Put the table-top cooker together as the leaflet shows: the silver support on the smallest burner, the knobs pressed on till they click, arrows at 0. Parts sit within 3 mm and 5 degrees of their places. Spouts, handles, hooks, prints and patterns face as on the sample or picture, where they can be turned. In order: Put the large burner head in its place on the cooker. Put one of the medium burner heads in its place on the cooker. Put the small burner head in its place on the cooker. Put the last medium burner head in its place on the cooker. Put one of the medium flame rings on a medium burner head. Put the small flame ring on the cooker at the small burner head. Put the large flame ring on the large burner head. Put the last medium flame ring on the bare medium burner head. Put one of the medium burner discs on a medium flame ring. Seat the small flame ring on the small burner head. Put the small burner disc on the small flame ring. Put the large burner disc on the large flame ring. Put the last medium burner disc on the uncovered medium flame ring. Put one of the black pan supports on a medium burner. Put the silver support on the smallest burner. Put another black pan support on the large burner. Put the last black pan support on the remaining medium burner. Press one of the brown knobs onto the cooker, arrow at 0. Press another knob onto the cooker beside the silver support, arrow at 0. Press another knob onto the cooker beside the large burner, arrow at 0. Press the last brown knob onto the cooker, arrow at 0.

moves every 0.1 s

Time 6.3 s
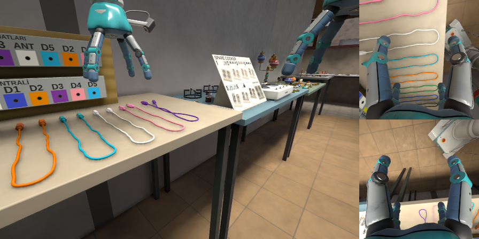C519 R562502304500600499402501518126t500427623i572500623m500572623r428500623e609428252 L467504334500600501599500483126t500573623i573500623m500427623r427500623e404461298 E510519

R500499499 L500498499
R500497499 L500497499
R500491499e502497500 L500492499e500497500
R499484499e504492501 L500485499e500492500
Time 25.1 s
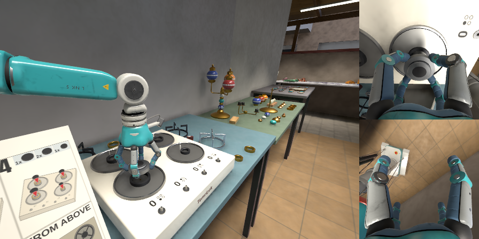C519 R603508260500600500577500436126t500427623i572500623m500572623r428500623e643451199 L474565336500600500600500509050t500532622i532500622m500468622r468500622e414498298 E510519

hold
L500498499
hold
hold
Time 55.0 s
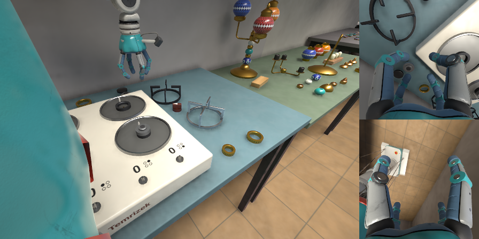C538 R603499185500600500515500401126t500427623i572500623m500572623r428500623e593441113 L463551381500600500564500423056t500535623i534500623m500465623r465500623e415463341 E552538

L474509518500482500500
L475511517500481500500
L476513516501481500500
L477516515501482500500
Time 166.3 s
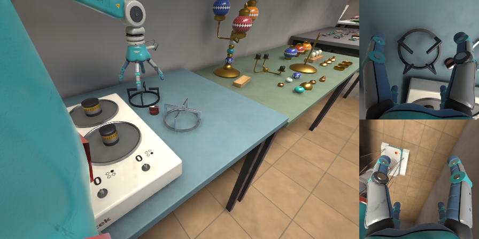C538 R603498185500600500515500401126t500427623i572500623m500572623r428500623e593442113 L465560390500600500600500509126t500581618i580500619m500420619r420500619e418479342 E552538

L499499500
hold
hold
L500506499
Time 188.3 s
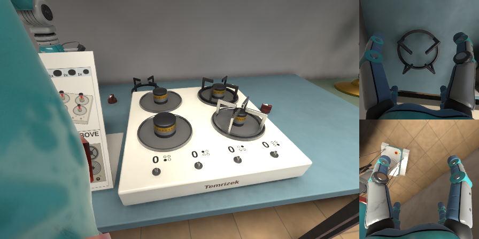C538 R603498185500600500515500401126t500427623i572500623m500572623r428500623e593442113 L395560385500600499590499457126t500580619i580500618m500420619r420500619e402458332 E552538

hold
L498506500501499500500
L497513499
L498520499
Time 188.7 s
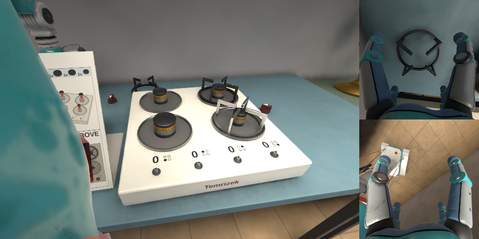C538 R603498185500600500515500401126t500427623i572500623m500572623r428500623e593442113 L395563385500600500591500458126t500580619i580500618m500420619r420500619e401460332 E552538

L499522500
L500517500
L500511500
L500505499
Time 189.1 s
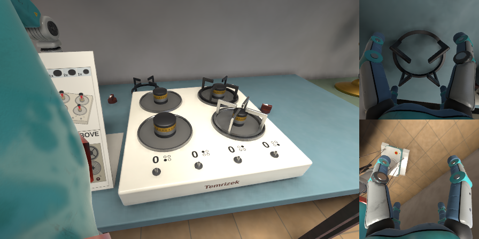C538 R603498185500600500515500401126t500427623i572500623m500572623r428500623e593442113 L395571385500600500591500458126t500580619i580500618m500420619r420500619e401467332 E552538

hold
hold
Lt500495503i497500502m500502502r503500502
Lt500487505i490500505m500510505r511500505
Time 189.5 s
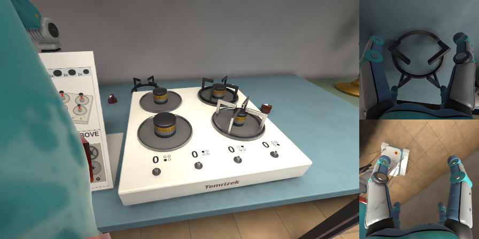C538 R603498185500600500515500401126t500427623i572500623m500572623r428500623e593442113 L395571385500600500591500458126t500579619i580500619m500420619r421500619e401468332 E552538

Lt500488504i490500504m500511504r511500504
Li490500503m500511503r510500503
Lt500498500i492500501m500503501r502500501
Lt500502500i489500504m500512504r512500504
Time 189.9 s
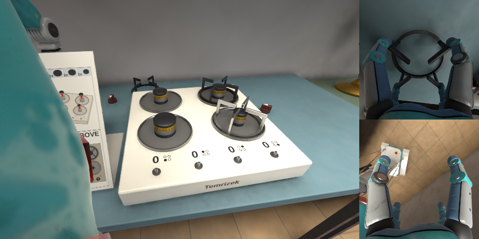C538 R603498185500600500515500401126t500427623i572500623m500572623r428500623e593442113 L395571385500600500591500458126t500569623i570500622m500428622r429500622e401468332 E552538

Lt500485504i465500504m500538504r538500504
Lt500467504i442500497m500560497r561500496
Lt500460502i435500492m500565492r567500491
hold
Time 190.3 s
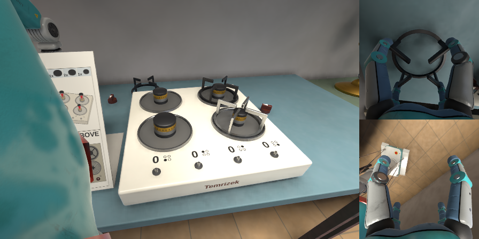C538 R603498185500600500515500401126t500427623i572500623m500572623r428500623e593442113 L395571385500600500591500458123t500569623i568500623m500432623r432500623e401468332 E552538

Lr565501491
Li436501492r565501491
Li436501492r565501491
L499497500t500463502i437501492m500563492r564501492
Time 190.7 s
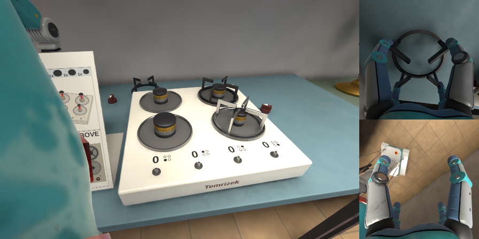C538 R603498185500600500515500401126t500427623i572500623m500572623r428500623e593442113 L395571385500600500591500458123t500568623i568500623m500432623r432500623e401468332 E552538

L500483500t500464502i438501493m499563493r563501492
L504468499i439502493m499562493r563502493
L519464495500501501500t500465503i439502494m499561494r562502494
L535468491i440502494m499561494r562502494
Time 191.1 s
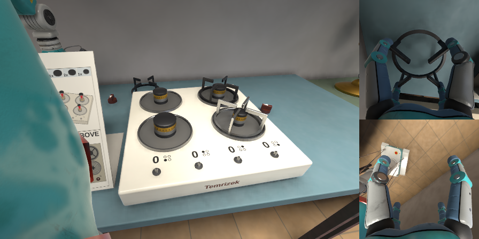C538 R603498185500600500515500401126t500427623i572500623m500572623r428500623e593442113 L398561384500600500590500457123t500569623i568500623m500432623r432500623e402457332 E552538

L544473489500502500500i440502494m499560494r561502493
L547478488i440502494m499560494r561502493
L548481487500502499500i440502494m499560494r562502493
L548482487500502499500i440503494m499561494r562503493
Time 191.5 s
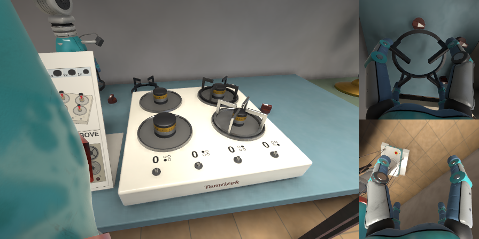C538 R603498185500600500515500401126t500427623i572500623m500572623r428500623e593442113 L418551378500600501589501455123t500569623i568500623m500432623r432500623e405445330 E552538

L549483488499502500500t500464502i440503494m499561494r562503493
L549483488499502500500i440503494m499561494r562503493
L548483487500502499500i439503494m499561494r562503493
L548484487500502499500i439503494m499561494r562503493
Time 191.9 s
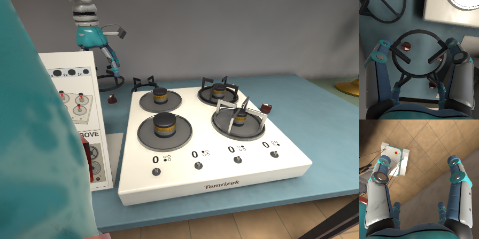C538 R603498185500600500515500401126t500427623i572500623m500572623r428500623e593442113 L440544373500600500588500452123t500569623i568500623m500432623r432500623e407443330 E552538

L549486487i440504494m499561494r562503493
L549488487500502500500i440504494m499561494r562504493
L550490487500502500500i440504494m499561494r562504493
L550492486500502500500i440504494m499560494r562504493
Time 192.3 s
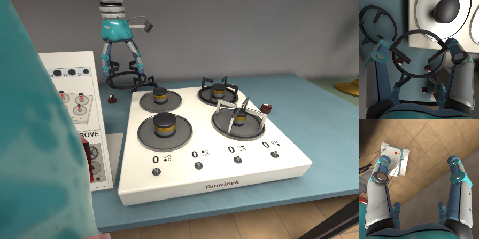C538 R603498185500600500515500401126t500427623i572500623m500572623r428500623e593442113 L462540367499600500586501449123t500569623i568500623m500432623r432500623e407453334 E552538

L549495483i440504494m499560494r561504493
L547497479500502499500i440504494m499560494r561504493
L541498470499502499500i440505494m499560494r561504493
L533498461499502500500i440505494m499560494r561505493
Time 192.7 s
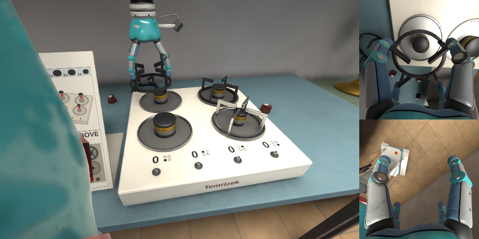C538 R603498185500600500515500401126t500427623i572500623m500572623r428500623e593442113 L482539357500600500585500447123t500568623i568500623m500432623r432500623e413470340 E552538

L524498455500502500500i440505494m499560494r561505493
L517498451500502499500i440505494m499560494r561505493
L512499449500502500500i440505495m499559495r561505494
L509501450500502500500i441505494m499559495r561505493
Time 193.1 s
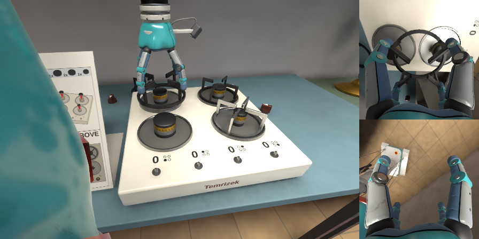C538 R603498185500600500515500401126t500427623i572500623m500572623r428500623e593442113 L491539337500600501583501445123t500568623i568500623m500432623r432500623e419477343 E552538

L508506457499502500500i441505494m499559495r561505493
L506510467499502500500i440505494m499559495r561505493
L502507481t500464502i441505494m499559495r561505493
L500501494i441505494m499559495r561505493
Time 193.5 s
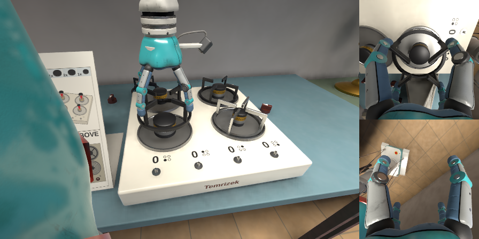C538 R603498185500600500515500401126t500427623i572500623m500572623r428500623e593442113 L493543322500600500582500443123t500568623i568500623m500432623r432500623e424485344 E552538

Li441505494m499559495r561505493
Li441505494m499558495r561505493
L499500500i441506494m499558495r561505493
L499509499i441506494m499558495r561506493
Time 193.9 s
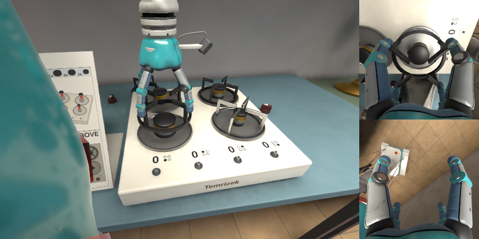C538 R603498185500600500515500401126t500427623i572500623m500572623r428500623e593442113 L493543322500600500582500443123t500568623i568500623m500432623r432500623e424486343 E552538

L498518499i441506494m499558495r561506493
L498519499i441506495m499558496r561506494
L499516499i441506495m498558496r561506494
L500512499i441506495m498558496r561506494
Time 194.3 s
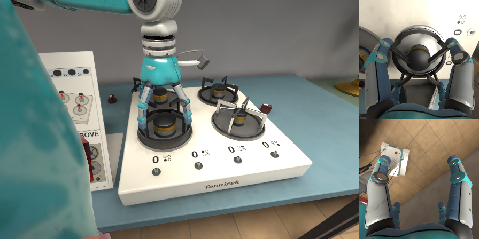C538 R603498185500600500515500401126t500427623i572500623m500572623r428500623e593442113 L493552322500600500582500443123t500568623i568500623m500432623r432500623e424490342 E552538

L500508500t500463502i441506494m498558495r562506493
L500506500i441506494m498558496r562506493
L499505499t500464502i441506494m498558496r562506493
Li441506494m498557496r562506493
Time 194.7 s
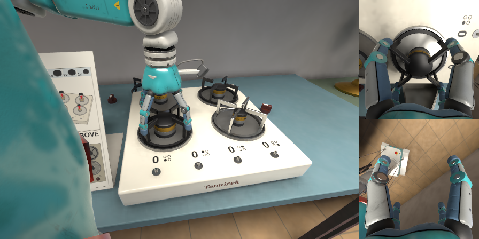C538 R603498185500600500515500401126t500427623i572500623m500572623r428500623e593442113 L493555322500600500582500443123t500568623i568500623m500432623r432500623e424492342 E552538

L499500500i441506494m498557496r562506493
Li441507494m498557496r562506493
Li441507494m498557496r562506493
L499501500t500473504i455505501m499544502r548505500
Lt500491502i485502503m500515503r516502503
Lt500501500i501500500m500499500r499500500
Lt500502500i502500500m500498500r498500500
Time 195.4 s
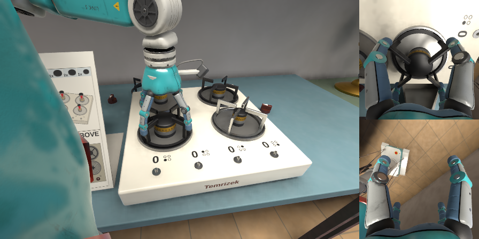C538 R603498185500600500515500401126t500427623i572500623m500572623r428500623e593442113 L493555322500600500582500443126t500570623i570500623m500430623r430500623e424492342 E552538

Lt500503501i502500501m500498501r498500501
Lt500503500i503500500m500497500r498500500
Lt500503499i503500499m500497499r497500499
Li503500499
L500496500t500503498i504500498m500496498r496500498
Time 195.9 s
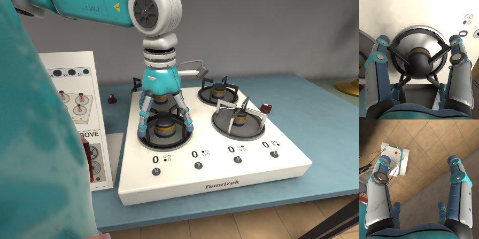C538 R603498185500600500515500401126t500427623i572500623m500572623r428500623e593442113 L493556322500600500582500443126t500575622i575500622m500425622r425500622e424493342 E552538

L500483500t500503498
L499471503
L497471517500499500500t500503498i503500498m500497498r496500498
L494477533i503500498r497500498
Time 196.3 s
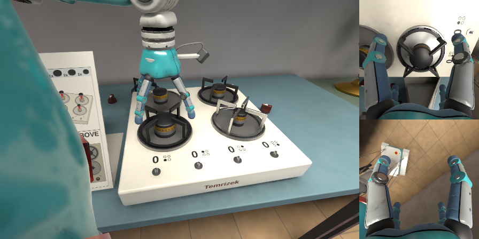C538 R603498185500600500515500401126t500427623i572500623m500572623r428500623e593442113 L492546325500600500582500443126t500578620i578500620m500422620r422500620e422486343 E552538

L490488543500498500500
L488498547
L487502549500499500500
L486502549500499500500
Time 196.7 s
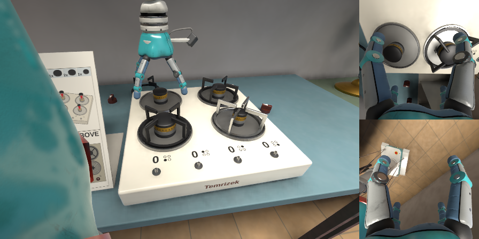C538 R603498185500600500515500401126t500427623i572500623m500572623r428500623e593442113 L488544346500600500583500445126t500580619i580500619m500420619r420500619e417477342 E552538

L485502548501499500500
L484502547501498500500
L483504547
L483505547500499500500
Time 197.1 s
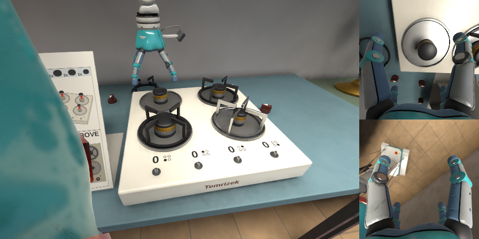C538 R603498185500600500515500401126t500427623i572500623m500572623r428500623e593442113 L481546367500600500585500447126t500580619i580500619m500420619r420500619e415475341 E552538

L484506546500499500500
L484508546501499500500
L484510546501499500500
L483512546501498500500
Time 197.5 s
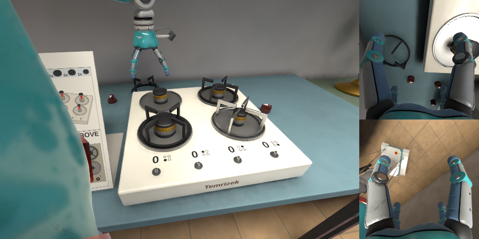C538 R603498185500600500515500401126t500427623i572500623m500572623r428500623e593442113 L474550388500600500585500448126t500580619i580500619m500420619r420500619e419480343 E552538

L484514546
L485516544501499500500
L487518536
L490518526501499501500
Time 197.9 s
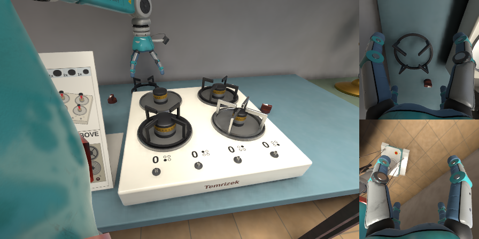C538 R603498185500600500515500401126t500427623i572500623m500572623r428500623e593442113 L468557406500600500586499450126t500580619i580500619m500420619r420500619e431488345 E552538

L494511514
hold
hold
hold
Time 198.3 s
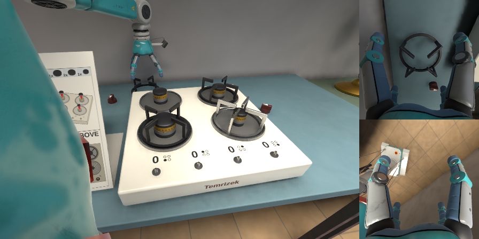C538 R603498185500600500515500401126t500427623i572500623m500572623r428500623e593442113 L466560410500600500587500450126t500580619i580500619m500420619r420500619e436490346 E552538

L494506496500498500500
L490513493
L492517495500499499500
L497518498
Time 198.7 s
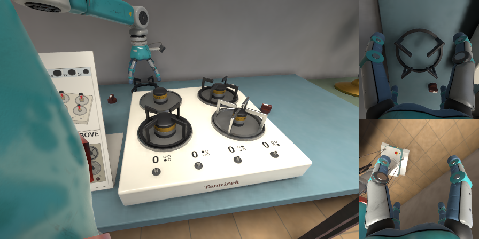C538 R603498185500600500515500401126t500427623i572500623m500572623r428500623e593442113 L463565408500600500588500452126t500580619i580500619m500420619r420500619e434492345 E552538

L500516500
L500511500
L500505500
hold
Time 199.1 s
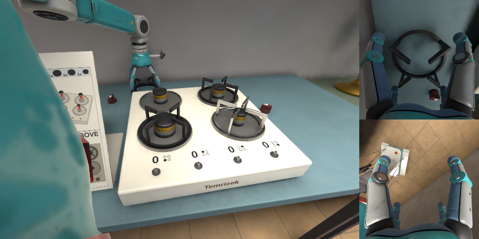C538 R603498185500600500515500401126t500427623i572500623m500572623r428500623e593442113 L463571408500600500588500452126t500580619i580500619m500420619r420500619e437495344 E552538

hold
Lt500493504i495500503m500505503r504500503
Lt500486504i487500504m500513504r511500504
L499498499t500487503i487500504r512500504
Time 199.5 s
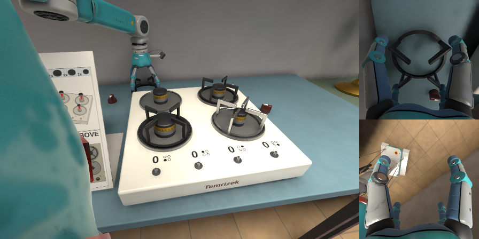C538 R603498185500600500515500401126t500427623i572500623m500572623r428500623e593442113 L464571408500600500588500452126t500571623i573500622m500428622r426500622e437495344 E552538

Li490500502m500510502r511500502
Lt500506498i497500501m500504501r503500501
Lt500493503i475500504m500527505r526500505
Lt500474505i451500501m500551501r550500502
Lt500460503i433500491m500567491r567500492
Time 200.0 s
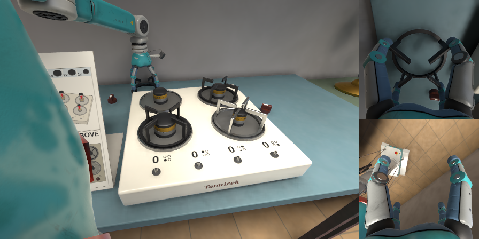C538 R603498185500600500515500401126t500427623i572500623m500572623r428500623e593442113 L463571408500600500588500452123t500569623i567500623m500433623r431500623e436495344 E552538

hold
hold
L500482500
L500464499t500463502i436500491m500564491r565500492
L502451495500501500500t500465502i438500492m500562492r563500493
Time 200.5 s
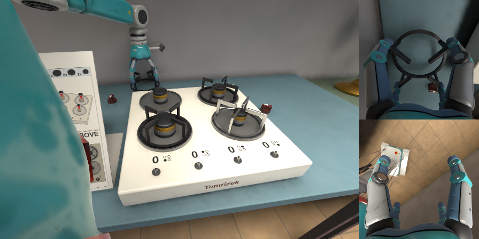C538 R603498185500600500515500401126t500427623i572500623m500572623r428500623e593442113 L464561407500600500588500452123t500569623i567500623m500433623r431500623e433491345 E552538

L505448488500502500500t500466503i439500493m500561493r561500494
L511454477500502500500t500467503i441500494m500559494r560500495
L516463466500502500500t500469503i443500495m500557495r558500496
L520473458499503500500t500470504i444500496m500556496r557500497
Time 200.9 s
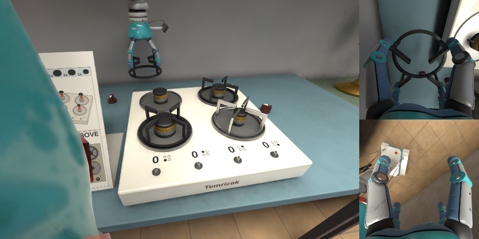C538 R603498185500600500515500401126t500427623i572500623m500572623r428500623e593442113 L469543396500600501586501449123t500569623i567500623m500433623r431500623e422478344 E552538

L522480453499503500500m500555497r556500498
L523485451499503499500t500471504i445500497r555500498
L523488451
L524491451500502500500
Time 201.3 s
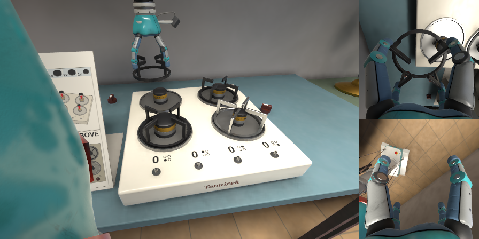C538 R603498185500600500515500401126t500427623i572500623m500572623r428500623e593442113 L479538375500600500584500446124t500570623i567500623m500433623r431500623e416471342 E552538

L523497453500503500500t500469504i443500496m500556496r557500497
L518509463499503500500
L512518475t500468504i442500495m500557495r559500496
L506513487499501499500
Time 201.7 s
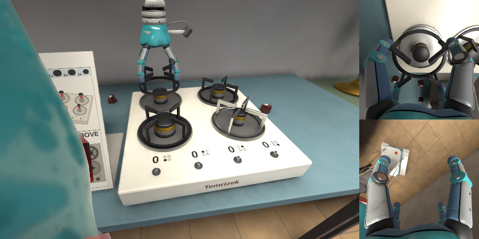C538 R603498185500600500515500401126t500427623i572500623m500572623r428500623e593442113 L486543360500600500582500443123t500570623i567500623m500433623r431500623e418475342 E552538

L502503495
hold
hold
L498507501
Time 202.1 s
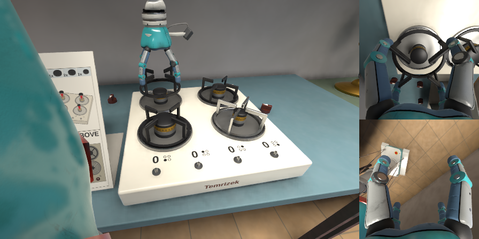C538 R603498185500600500515500401126t500427623i572500623m500572623r428500623e593442113 L487544360500600500582499443123t500570623i567500623m500433623r431500623e418475342 E552538

L498516501
L499518500
L499516499501501500500
L499512499
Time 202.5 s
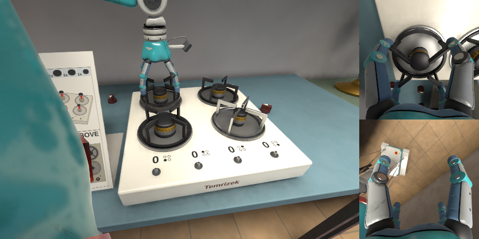C538 R603498185500600500515500401126t500427623i572500623m500572623r428500623e593442113 L486552360500600500581500442123t500570623i567500623m500433623r431500623e418480342 E552538

L500508499
L500506500
L499504500
L499501499
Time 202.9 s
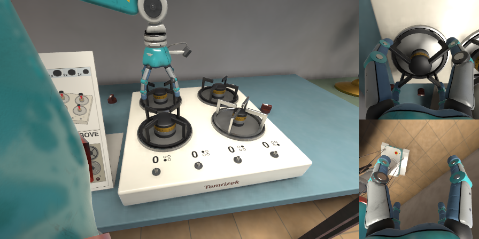C538 R603498185500600500515500401126t500427623i572500623m500572623r428500623e593442113 L486555360500600500581500442123t500570623i567500623m500433623r431500623e419482342 E552538

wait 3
L500500500t500484503i469500503m500530503r531500504
Lt500501500i500500501m500500501r500500501
Lt500502500i501500500m500499500r499500500
Lt500502500i502500500m500498500r498500500
Lt500502500i502500500m500498500r498500500
Lt500503499i504500499m500496499r497500499
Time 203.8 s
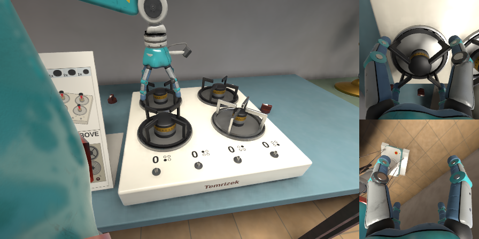C538 R603498185500600500515500401126t500427623i572500623m500572623r428500623e593442113 L486555360500600500581500442126t500574622i573500622m500427622r426500622e419482342 E552538

Li504500499
Lt500501500i502500500r499500500
Li501500500m500499500
hold
L500491500t500503498i503500498m500496498r497500498
L500476500
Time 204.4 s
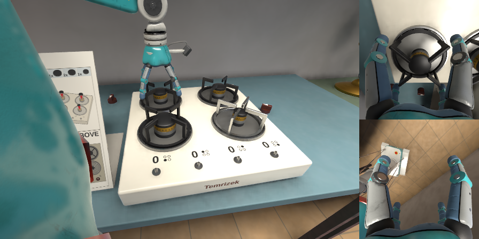C538 R603498185500600500515500401126t500427623i572500623m500572623r428500623e593442113 L486553360500600500581500442126t500577621i576500621m500424621r424500621e419481342 E552538

L491470504500494500500t500489501i490500501m500508501r509500501
L475474511500485501500t500485502i488500502m500512502r511500502
L463483516500478500500t500488502i491500502m500509502
L457492519500475500500t500490501i488500501m500512501r513500501
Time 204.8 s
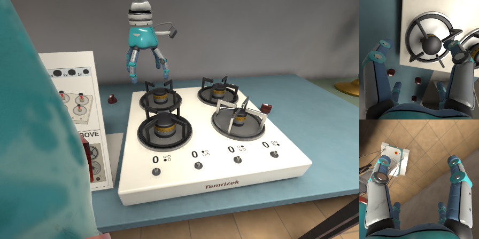C538 R603498185500600500515500401126t500427623i572500623m500572623r428500623e593442113 L475544366500600501593500464117t500564623i566500623m500433623r434500623e412469340 E552538

L455499520500475500500t500492501i487500501m500514501r514500501
L455502521500474500500t500494500i488500500m500513500r513500500
L455504521500474500500t500496500i489500500m500512500r512500500
L455507520500474500500t500496500i489500500m500512500r512500500
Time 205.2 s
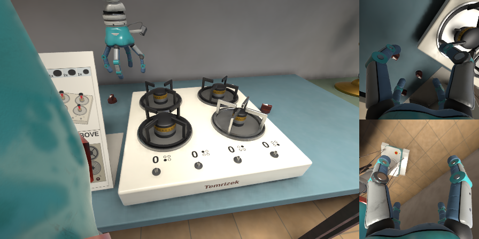C538 R603498185500600500515500401126t500427623i572500623m500572623r428500623e593442113 L455545375500600500600500503093t500555623i551500623m500449623r450500623e406457335 E552538

L456511519500474500500t500495500i489500500m500512500r512500500
L458516519500475501500t500492500i489500500m500512500r512500500
L462523517500475501500t500491500i488500500m500512500r512500500
L467531515500474500500t500490500i489500500m500510500r507500500
